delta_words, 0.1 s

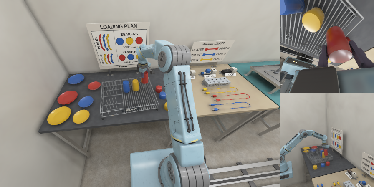R 20 513 652, 1 100 -1, 56 0 83, 50. Base. Camera 679, 0 73 68, 100 0 0

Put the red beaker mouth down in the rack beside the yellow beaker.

R down 20 ccw 1 close 10
